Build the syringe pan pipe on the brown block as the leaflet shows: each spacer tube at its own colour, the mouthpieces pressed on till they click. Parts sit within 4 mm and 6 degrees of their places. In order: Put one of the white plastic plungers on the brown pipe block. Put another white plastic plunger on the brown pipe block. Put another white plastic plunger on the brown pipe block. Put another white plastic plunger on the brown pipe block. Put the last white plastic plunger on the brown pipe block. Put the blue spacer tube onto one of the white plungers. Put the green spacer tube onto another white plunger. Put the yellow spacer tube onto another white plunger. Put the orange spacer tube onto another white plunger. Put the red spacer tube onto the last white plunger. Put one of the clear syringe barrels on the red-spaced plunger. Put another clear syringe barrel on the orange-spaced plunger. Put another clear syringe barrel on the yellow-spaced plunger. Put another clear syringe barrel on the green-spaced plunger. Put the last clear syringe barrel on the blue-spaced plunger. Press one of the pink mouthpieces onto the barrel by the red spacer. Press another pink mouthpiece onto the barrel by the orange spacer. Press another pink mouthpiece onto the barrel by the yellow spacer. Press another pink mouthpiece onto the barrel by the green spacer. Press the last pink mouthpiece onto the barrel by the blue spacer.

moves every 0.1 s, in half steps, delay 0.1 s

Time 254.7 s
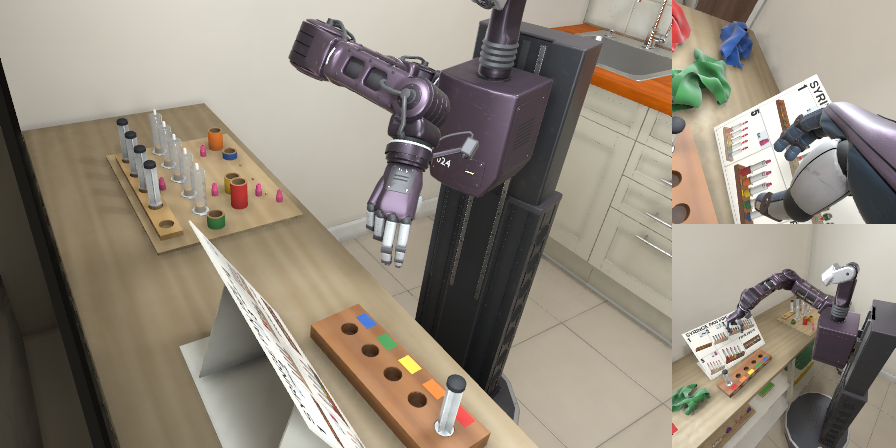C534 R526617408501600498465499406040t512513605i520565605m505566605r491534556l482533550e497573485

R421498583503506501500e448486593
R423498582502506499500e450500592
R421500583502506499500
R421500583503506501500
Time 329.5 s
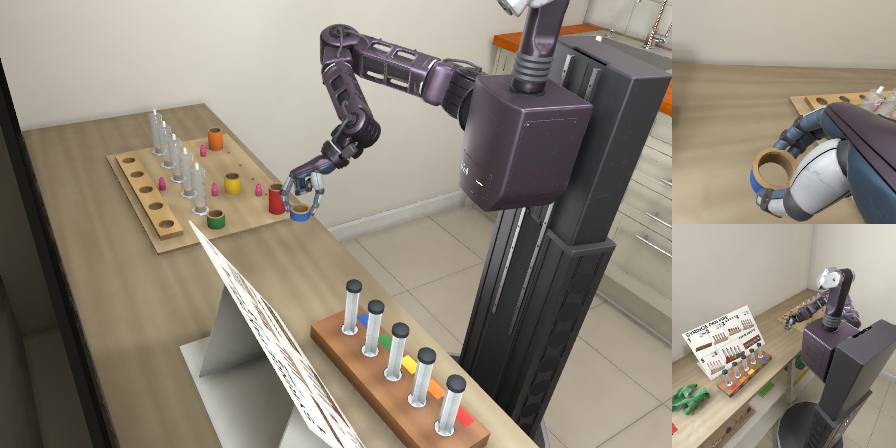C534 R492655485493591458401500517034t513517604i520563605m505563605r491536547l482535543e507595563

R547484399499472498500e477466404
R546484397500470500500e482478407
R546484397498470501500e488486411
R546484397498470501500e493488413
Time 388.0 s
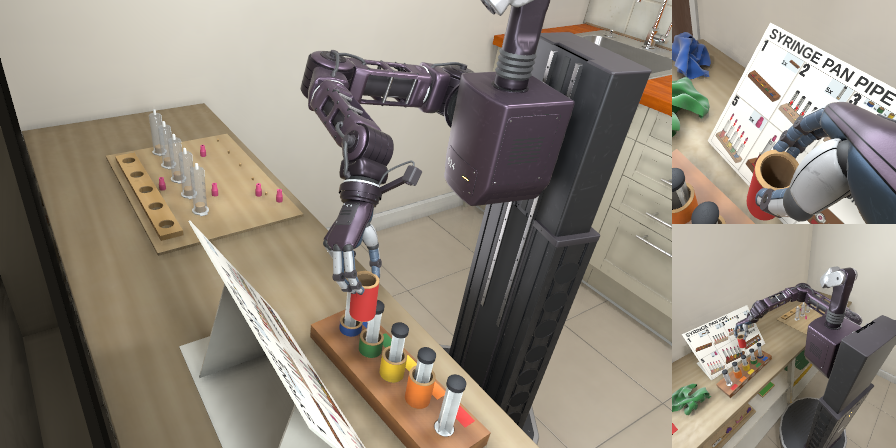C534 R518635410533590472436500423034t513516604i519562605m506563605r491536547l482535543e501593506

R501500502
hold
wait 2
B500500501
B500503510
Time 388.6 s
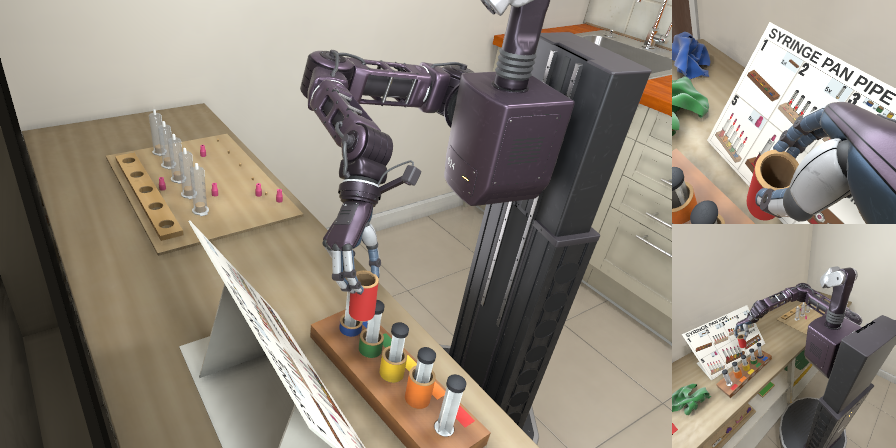C534 R518635410533590472436500423034t513516604i519562605m506563605r491536547l482535543e501593506

B499509527
B498514544
B497518556
B496519560
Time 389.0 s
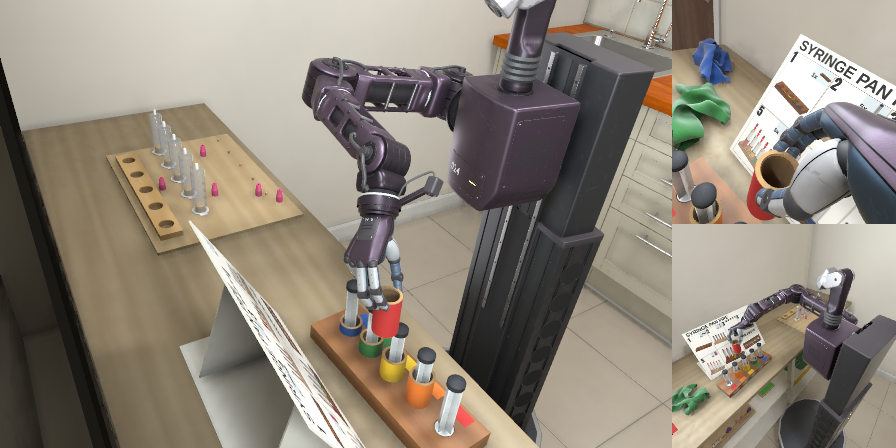C534 R532635396536590477445500416034t513516604i519562605m506563605r491536547l482535543e504593489

B497518555
B498514544
B499509528
hold
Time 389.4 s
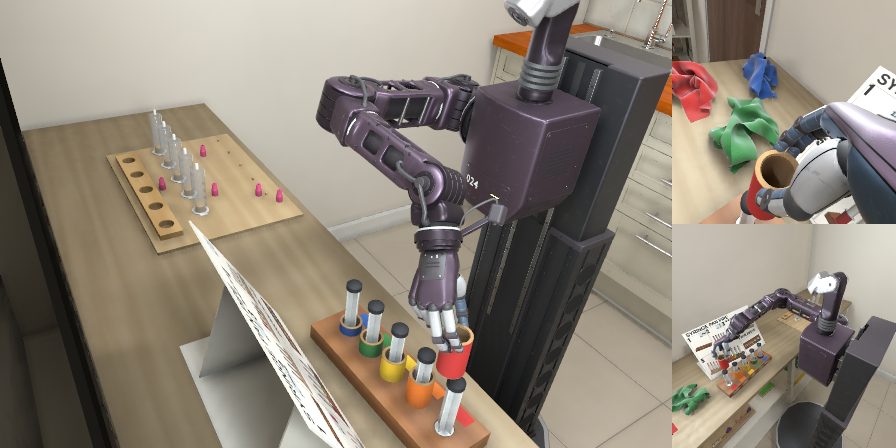C534 R550635382538590482457500410034t513516604i519562605m506563605r491536547l482535543e509593473

hold
hold
hold
hold
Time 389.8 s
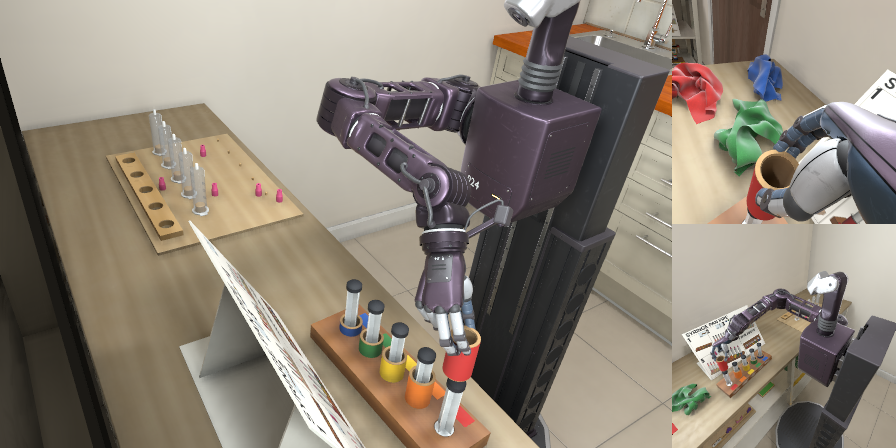C534 R550635382539590482457500410034t513516604i519562605m506563605r491536547l482535543e510593470

R508510499499500503500
R513518500e500522494
R510524499499500503500e501528491
R504526499e497532497
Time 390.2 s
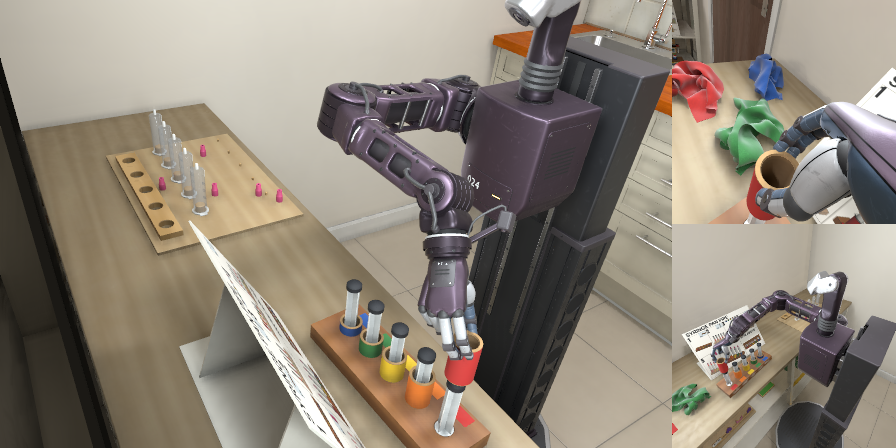C534 R552638382538591481457499410034t513516604i519562605m506563605r491536547l482535543e510594470

R502534499e496534499
R503542501e496546499
R503556501e499558496
R502564499
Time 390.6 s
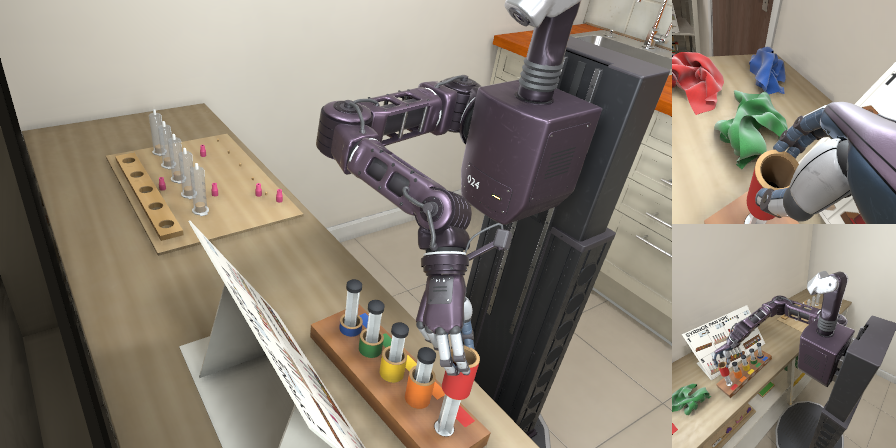C534 R552646382537591481457498410034t513516604i519562605m506563605r491536547l482535543e509602469

R502568499e504570499
R503568501e505574502
R501560502
R501548502e506548504
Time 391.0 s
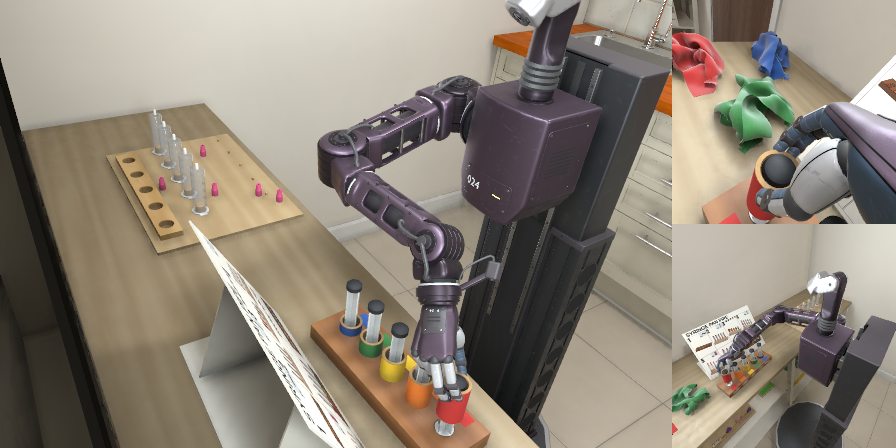C534 R552661382537591481457499410034t513516604i519562605m506563605r491536547l482535543e510619470

R502536499e506540504
R502526499e507532502
Re504518501
hold
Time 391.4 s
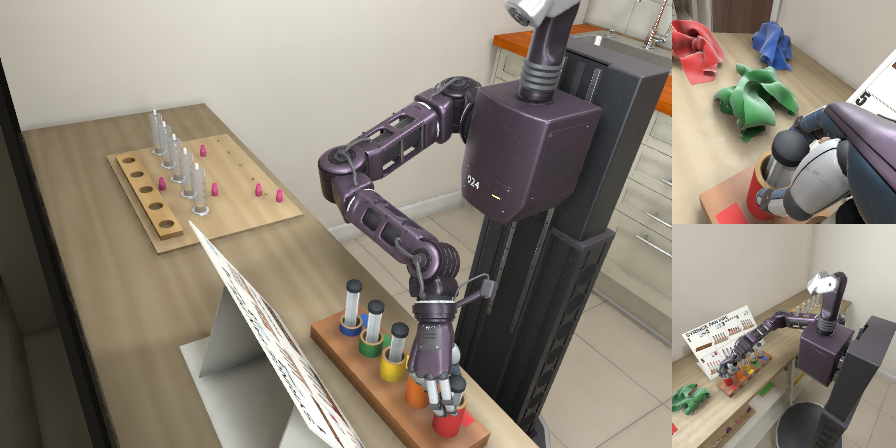C534 R552667382537591481457498410034t513516604i519562605m506563605r491536547l482535543e511624470

hold
R501500502
hold
Rt500509498i500496499m500496499
R502498499t501500500i500499500m500499500
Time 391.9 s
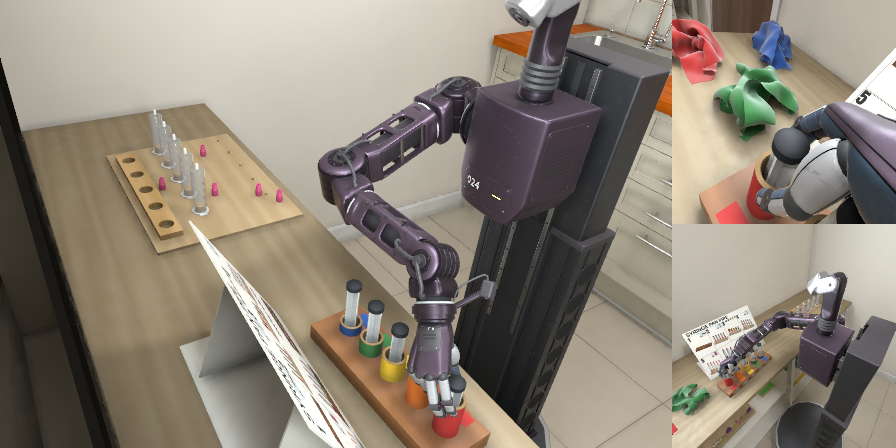C534 R552667382537591481457498410034t513516604i520562605m506563605r491536547l482535543e511625470

R502496499t500498500i500502500m500502500
Rt500496500i500504500m500504500
R503488501t500494500i500507500m500507500r500500501l500500501
R503474501t499495500m500505500r501497503l500498504
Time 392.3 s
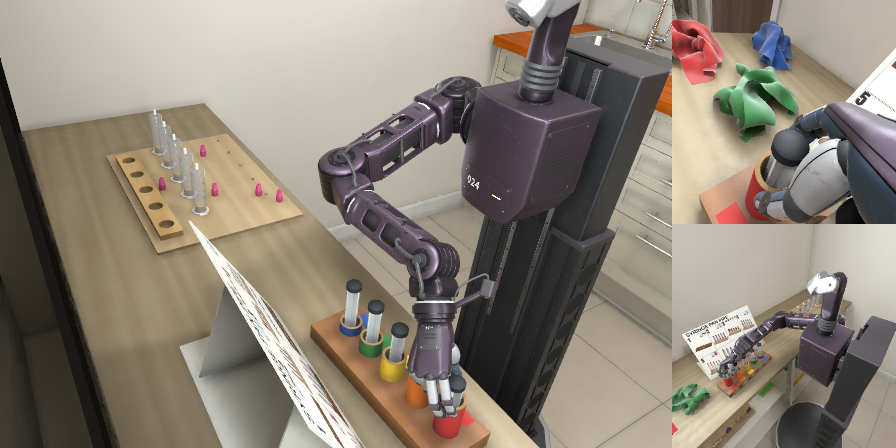C534 R552666382537591481457498410041t513513604i520566605m506566605r491536547l482535543e511625470

R499452504i500503500m500502500r500499504l500499503
R494430508r500499503l501498504
R481420526503500501500t500505500i500498500m500499500r500500506l501499504
R466424548503502503500t500511499i500495500m500496500r500500503l501499502e466444535
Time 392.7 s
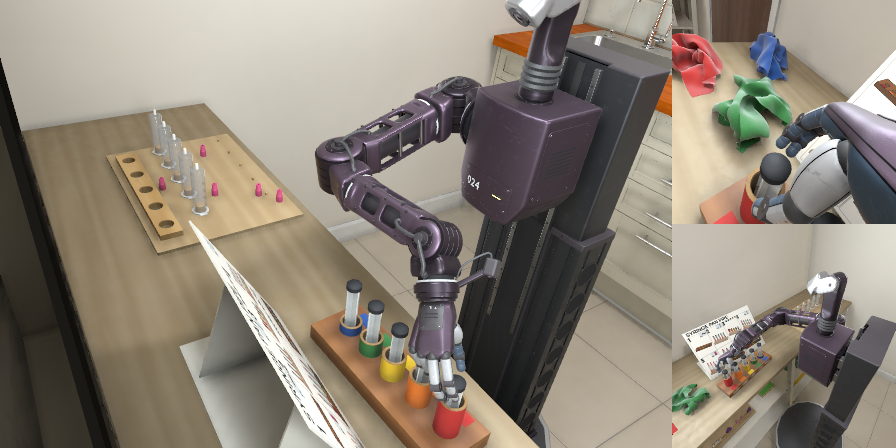C534 R551655383537591481457498410048t513509604i520570605m506570605r492534551l482533547e509620471

R449442567504504505500t500504500i500498500m500498500r500500503l500500502e454450561
R439468581504504505500t500498500
R433486587505504507500
R430492590505502507500
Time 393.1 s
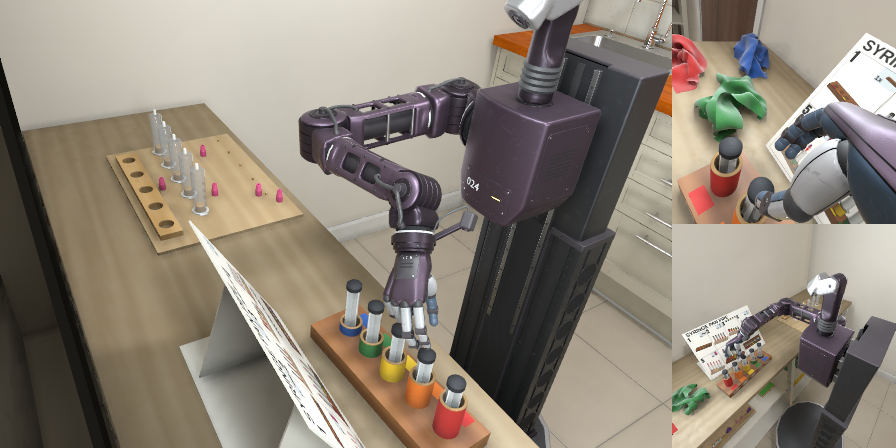C534 R537645399533593482454499411042t513513604i520567605m506567605r492534555l482533550e498611486

R430496590506502506500
R432500590506504504500t500499500e473488599
R431500588506504506500
R433500587506504506500
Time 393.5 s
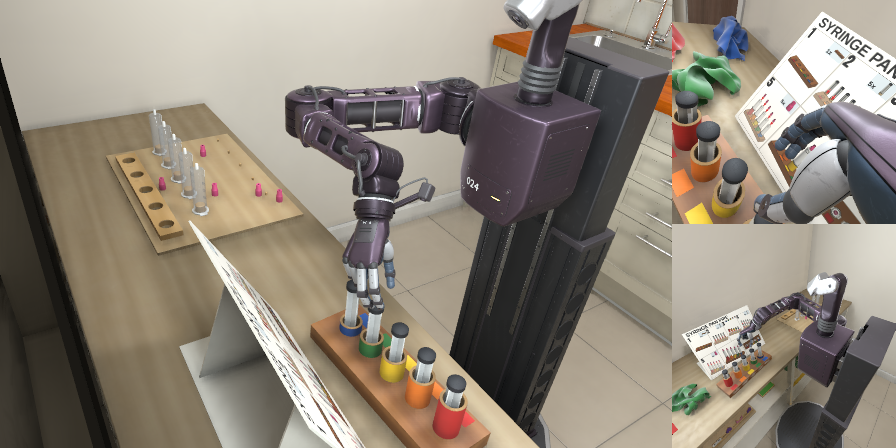C534 R524645416529594484452499412043t513511604i520567605m506567605r492534555l482533550e493609502

R431498588505504507500
R431498588505504507500
R431498588506502506500e506490602
R433496587506502504500e513490597
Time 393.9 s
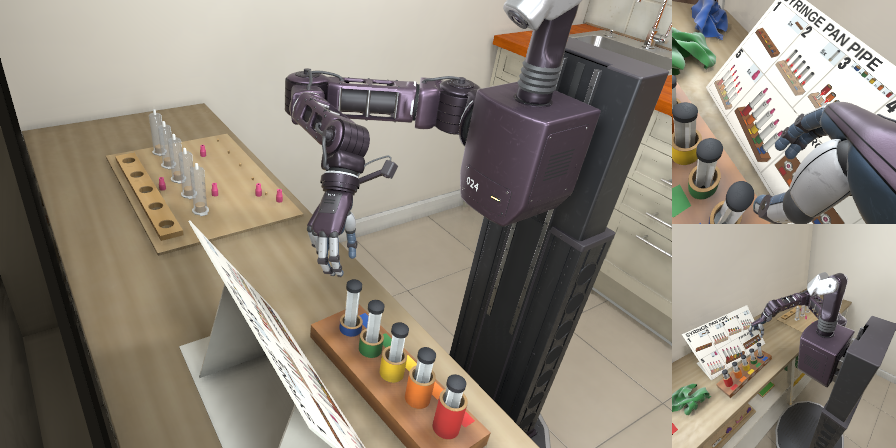C534 R507644437523596486450500413044t513511604i520567605m506567605r492534555l482533550e492608529

R435496587504504505500e520494593
R433498587505504507500e525496589
R433498587506504506500
R431498588506504506500
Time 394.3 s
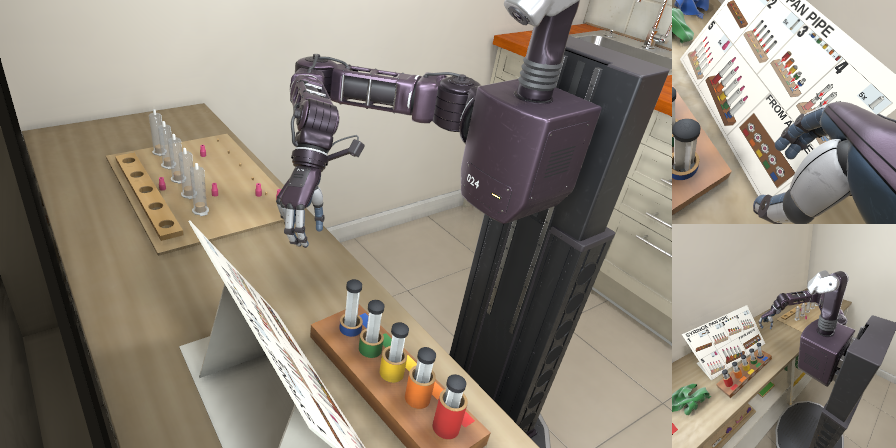C534 R494644453520597488448500415044t513511604i520567605m506567605r492534555l482533550e495607543

R433498585505504507500
R433496585505504507500
R433498585505504507500
R433498585505504507500
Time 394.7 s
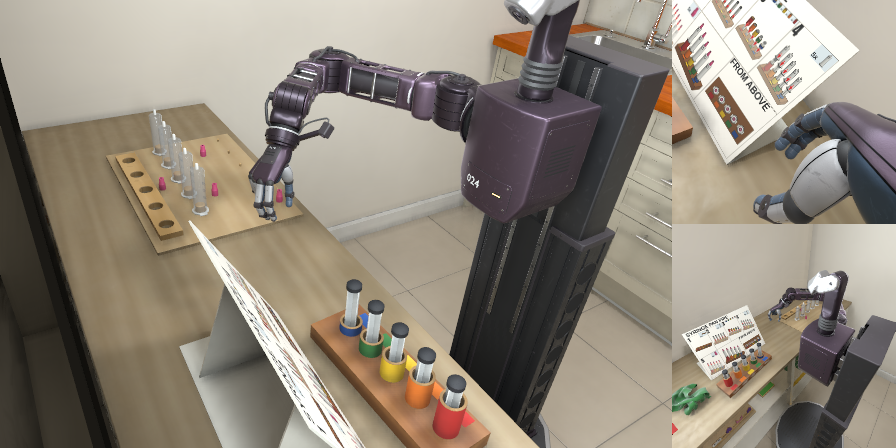C534 R479643471515598491446500416044t513511604i520567605m506567605r492534555l482533550e502607558

R433496585506504506500
R434496585506504504500
R433498585504504505500
R431498588505504507500
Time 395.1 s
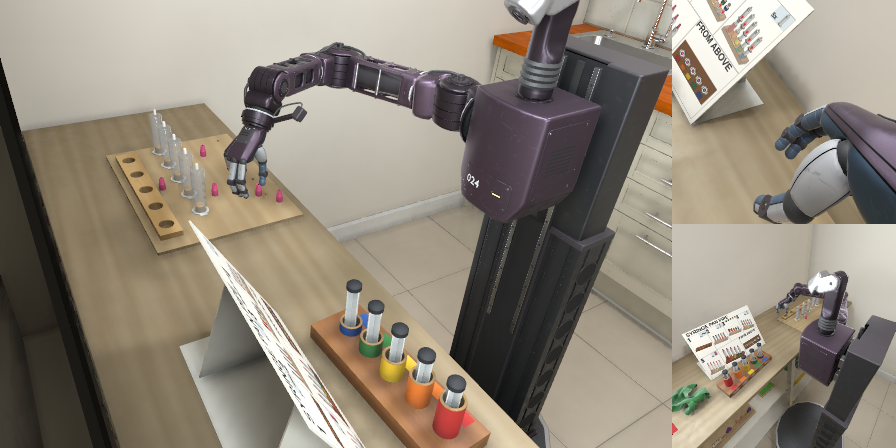C534 R463643492511599493443501418044t513511604i520567605m506567605r492534555l482533550e509607568

R433496585505504507500
R434496585505504507500
R434498585505504507500
R431498588506504506500
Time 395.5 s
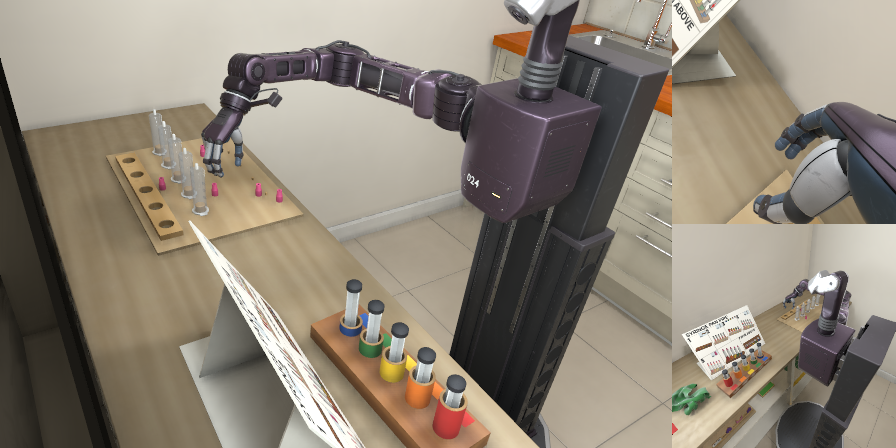C534 R450643508507600495441500419044t513511604i520567605m506567605r492534555l482533550e511607570

R433496585506504506500
R431496586505504509500
R438502577505504507500
R447514567505504507500
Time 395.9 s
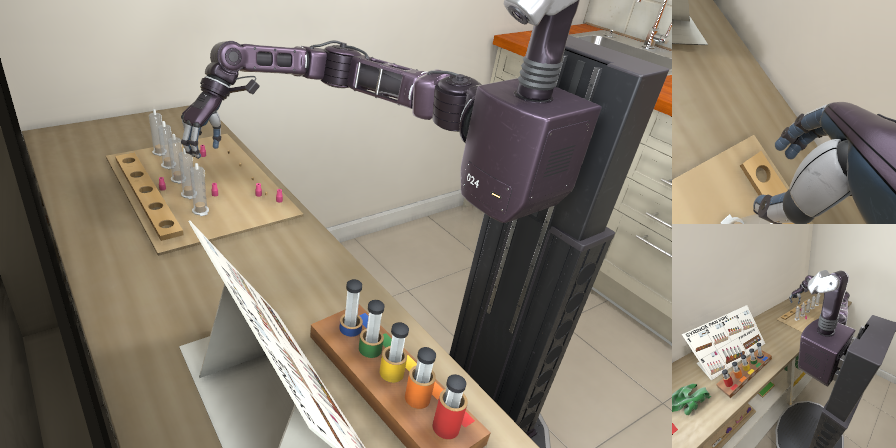C534 R435642526502600498439500421044t513511604i520567605m506567605r492534555l482533550e509607568

R463524545
R482530521503502503500
R495524504e497498499
hold
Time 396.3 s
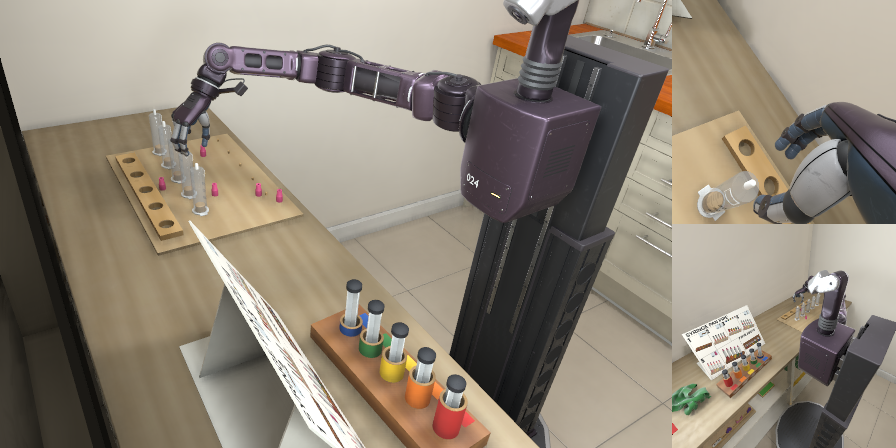C534 R428648534500600500438500422044t513511604i520567605m506567605r492534555l482533550e506608564

hold
hold
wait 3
R503498497
hold
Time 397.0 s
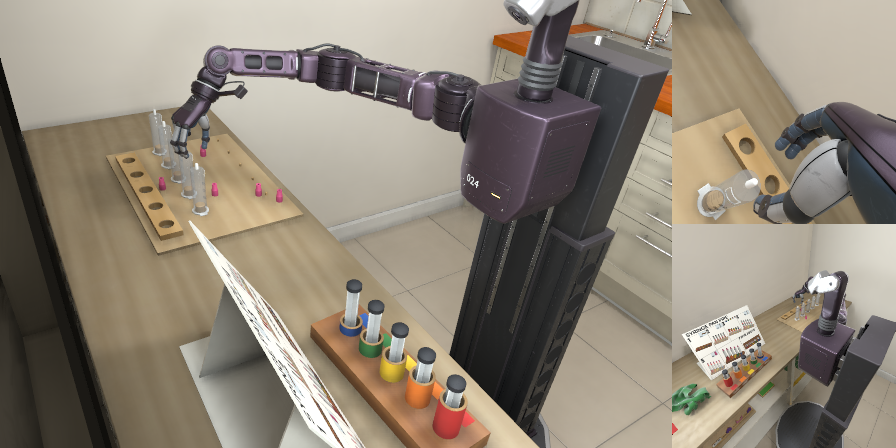C534 R428648534500600500437500422044t513511604i520567605m506567605r492534555l482533550e506608564

R503498497
hold
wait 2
R504512501t500503500i500499500m500499500
R507528502t500510499i500496500m500496499r500500499l501500499
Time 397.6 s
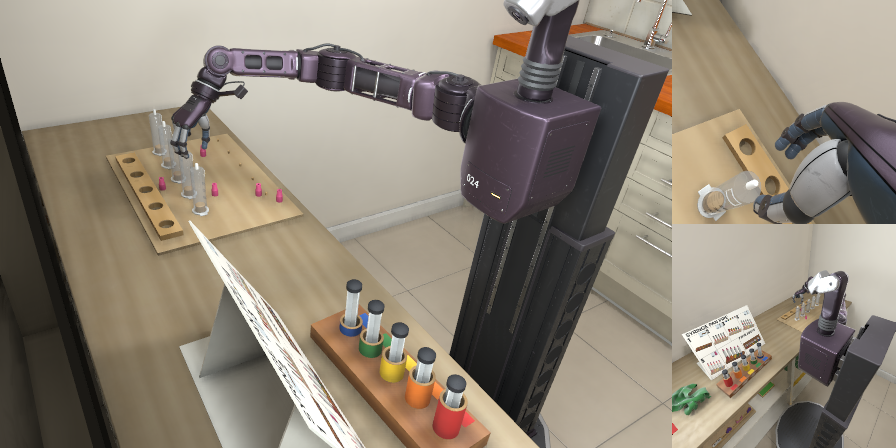C534 R428648534500600500437500422044t513511604i520567605m506567605r492534555l482533550e506608564

R507542502t500504500i500498500m500498500r500500501l501500500
R504546501t500498500r500500501
R504546499i500501500l500500501
R503540497t500503500i500496500m500495500
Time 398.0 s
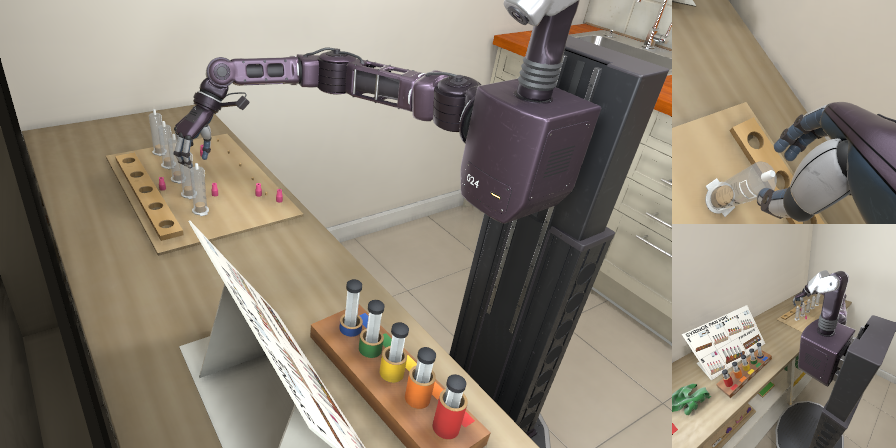C534 R429657535500600500437500422038t513515604i520565605m506565605r492534556l482533550e507611565

R503528497t500504500m500495500
R502514499t500505500i500496500m500495500
R502504499t500504500i500496500m500495500
Rt500501500i500496500m499500500
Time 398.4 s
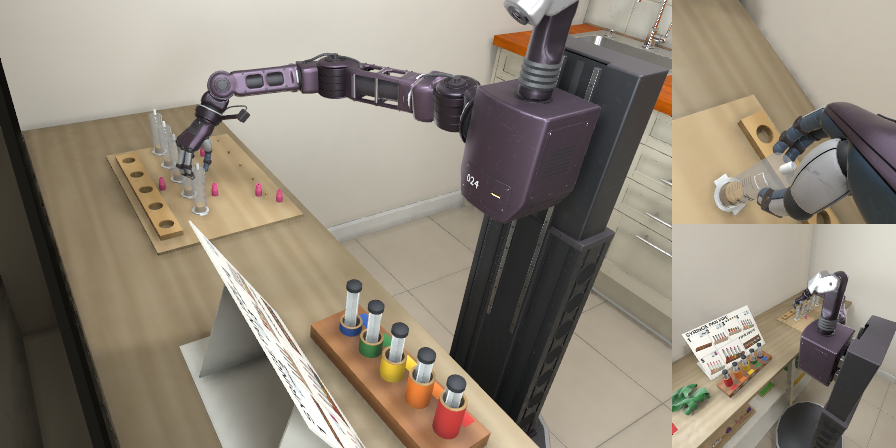C534 R429663534500600500437500422031t513518604i520561605m506561605r492534556l482533550e507613565

Rt500498500i500496500m500501500
Rt500504500i500499500m500498500
Rt501512498i499497499m500494499r500500498l500500498
R502492499t501511498i499498499m500495499
R502476499t501510498i499496499m500495498r500500497l501500498
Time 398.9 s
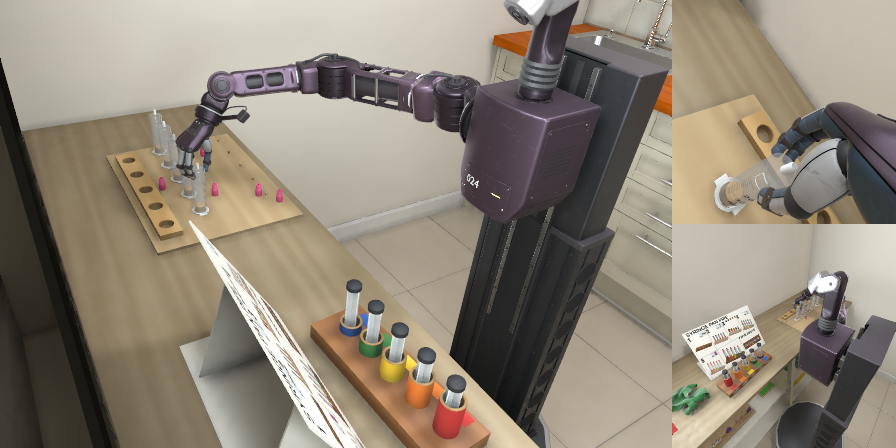C534 R429663534500600500437500422028t513519604i520559605m505560605r492534555l482533549e507613565

R504454499t501511497i500494499m500493498l501500498
R505430496t501512497r500500498
R514416485t500514497i499493499m500492498r500500498l500500498
R527408467r500500498l500500498
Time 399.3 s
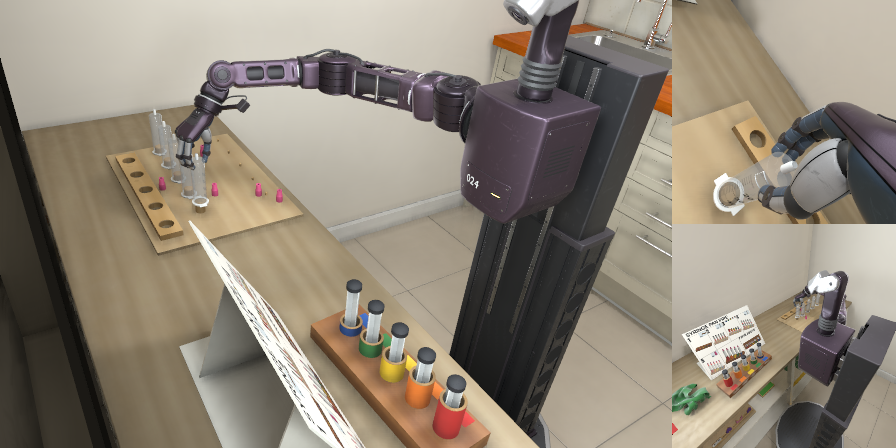C534 R429654534500600500437500422027t513519604i520559605m505559605r492534552l483533547e507610566

R541420449500498500500t501515496i499492498m499491497r500500498
R554440432t501518496m499490497r500500498l500500498
R564464422t501519494i499491497m500490496r500500498
R568478417i499491498r500501498l500501498
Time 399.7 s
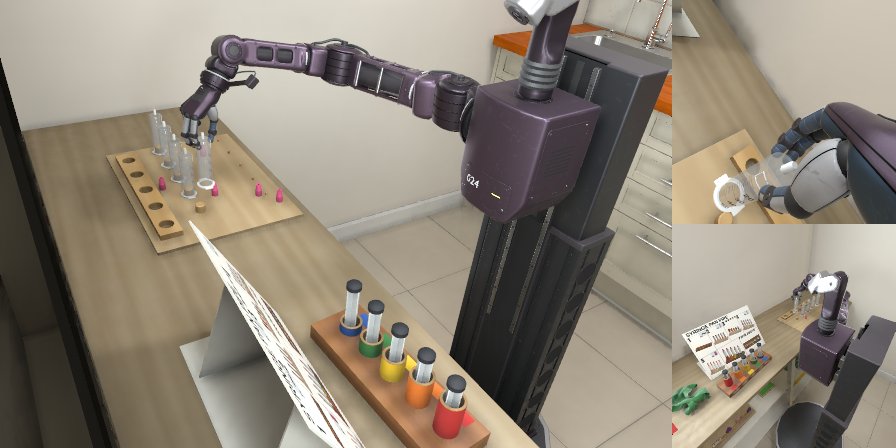C534 R437638525499600501438500422026t513520604i520558605m505559605r492534550l482533545e510606569

R569486414499498498500
R569488412
R570488410
R571488411500498500500t502519495r499501499l500501499
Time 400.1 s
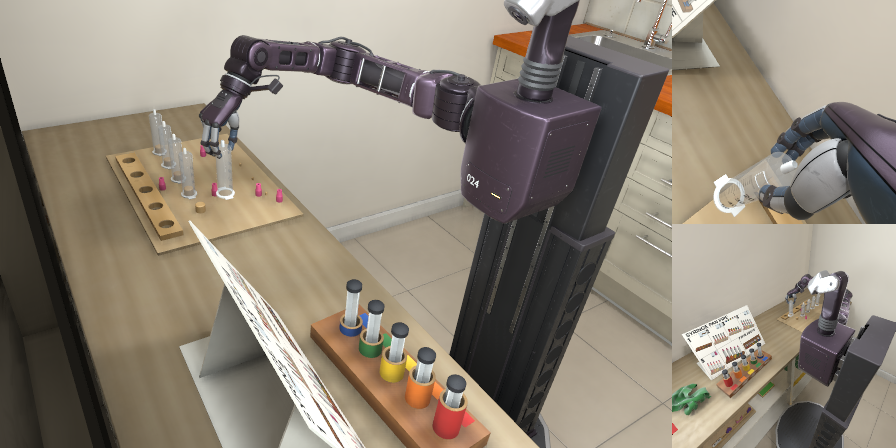C534 R451635508500600501438500421026t513520604i520558605m506559605r492535548l482534543e511606571

R571488413
R571488411
R569488412497498499500
R569490414e476474462
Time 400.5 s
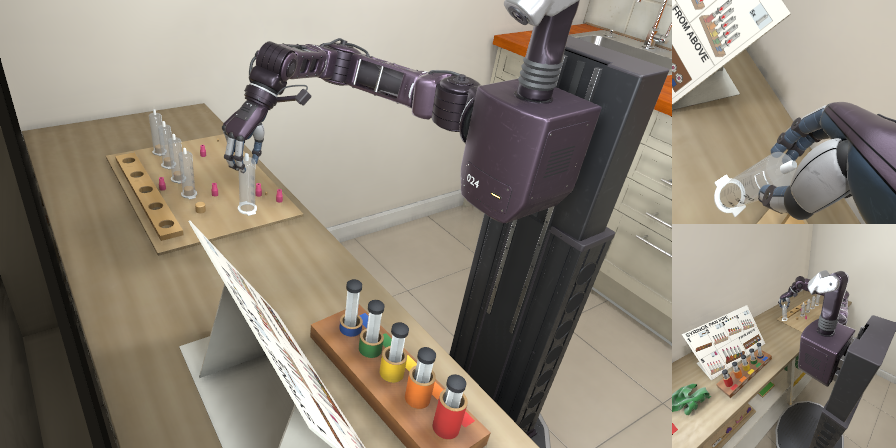C534 R465632490499600501439500421026t513520604i520558605m506559605r491535547l482535542e507605566

R571490413499498498500e472468457
R569486414e468474446
R571488411e468466433
R569488414500498500500e474448433
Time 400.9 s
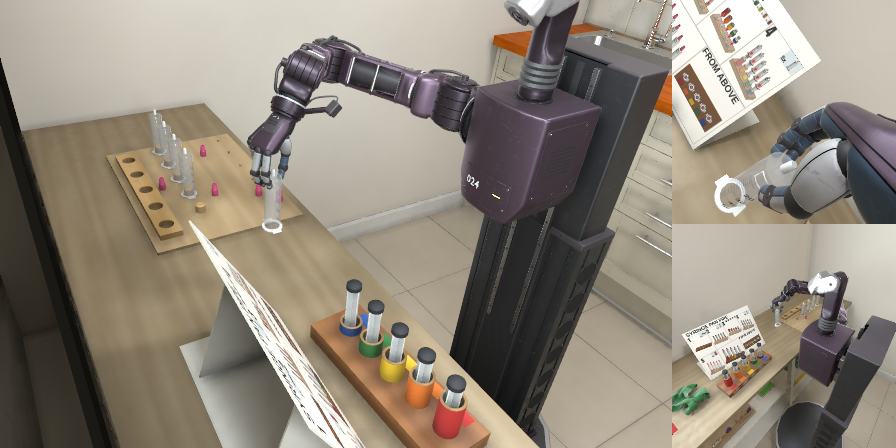C534 R480630472500600500440500420026t513520604i520558605m506559605r491535547l482535542e501600556

R571488413e480438424
R571488413e485434416
R569488414e490440410
R569486414e498440405
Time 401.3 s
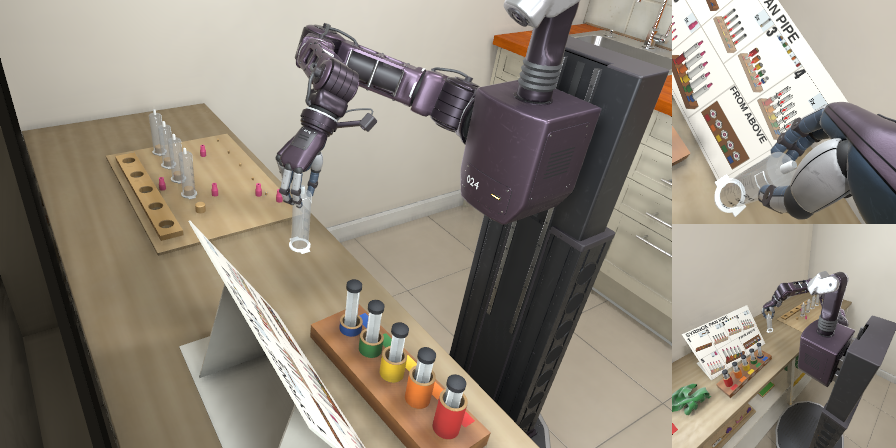C534 R494628454500600501441500420026t513520604i520558605m506559605r491535547l482535542e497588539

R571488413500498500500e506442402
R571488413e513450398
R571486413e522448401
R569488414497498499500e530454405
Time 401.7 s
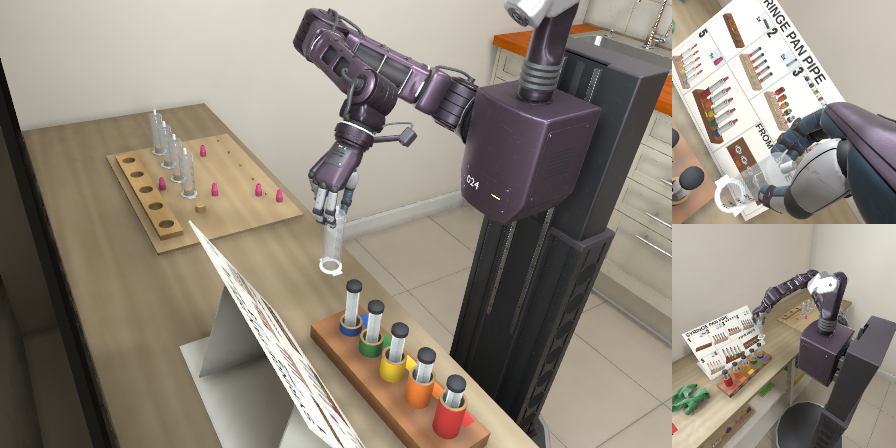C534 R508625436500600501441501419026t513520604i520558605m506559605r491535547l482535542e498576518

R570488416
R570488416500498500500
R569488414
R571488413
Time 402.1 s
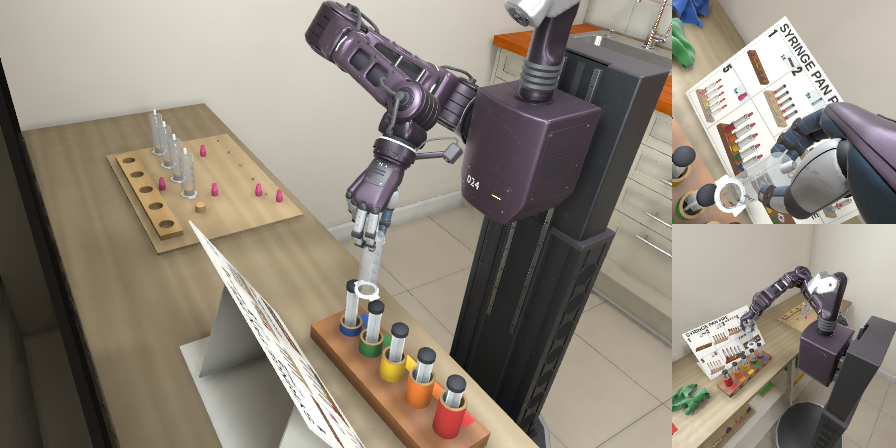C534 R523623419500600501442501419026t513520604i520558605m506559605r491535547l482535542e505569497

R571488413498498501500
R569488414
R570488416
R572488415
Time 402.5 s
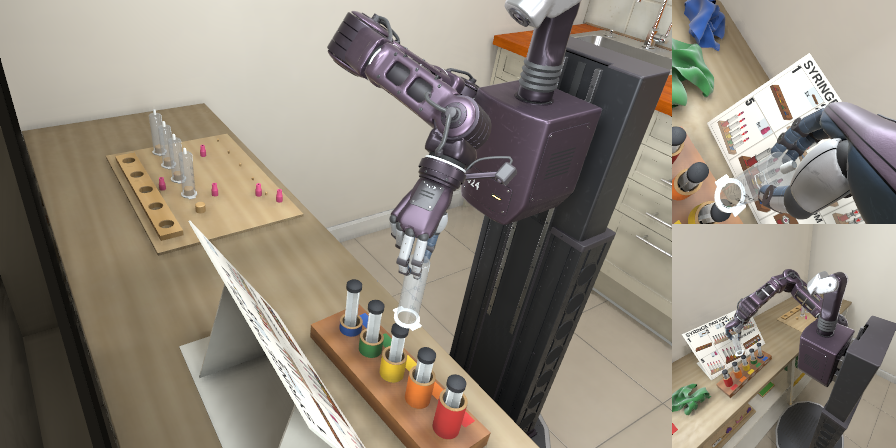C534 R537621401500600501443501418026t513520604i520558605m506559605r491535547l482535542e515569478

R566496422498498501500
R553508435
R535520456
R516526479
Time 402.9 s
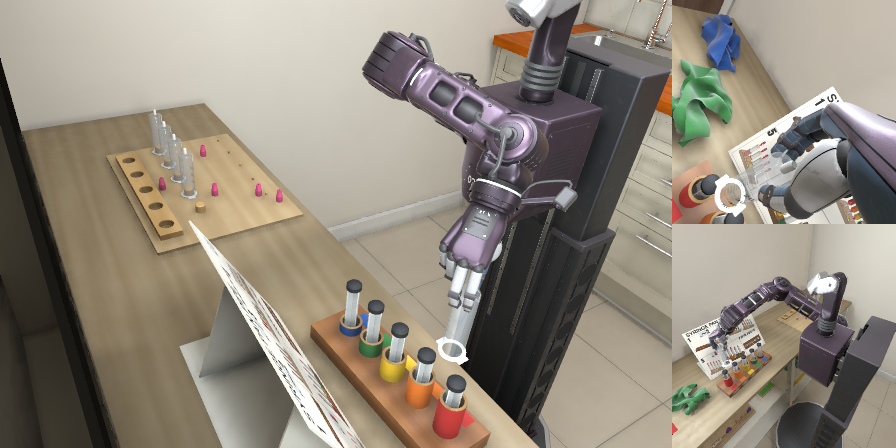C534 R551620384500600501443501418026t513520604i520558605m506559605r491535547l482535542e529572462

R504522494
hold
R501502502
hold
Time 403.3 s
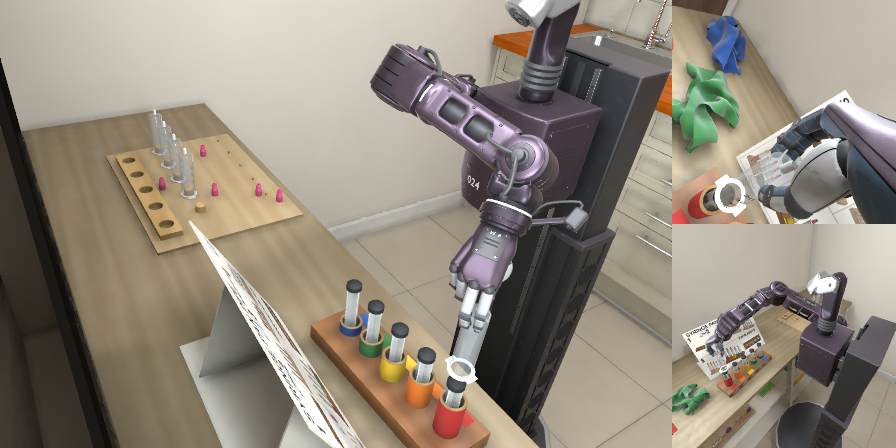C534 R553624381500600500443500418026t513520604i520558605m506559605r491535547l482535542e531574459

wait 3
R501500502
hold
R501500502
hold
hold
R500508500499496498500
R497516499499494496500
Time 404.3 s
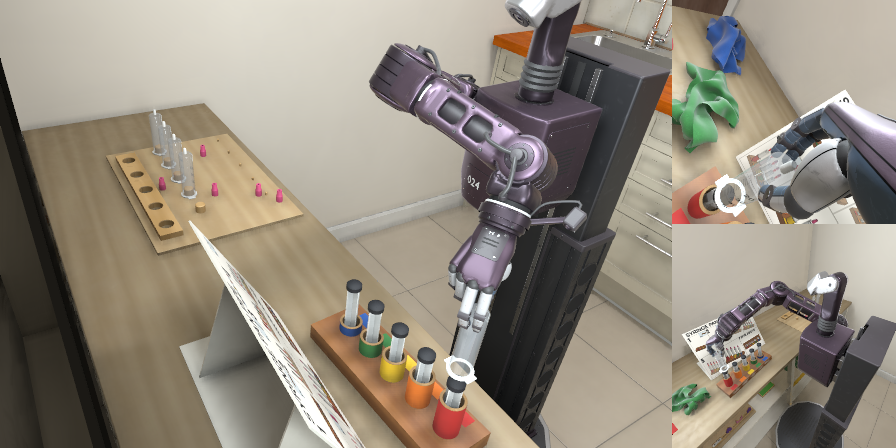C534 R552625382500600500444500417026t513520604i520558605m506559605r491535547l482535542e530575460

R497522499499496496500e491508503
R498524501e494508500
R501528502e490520497
R502532499e487536492
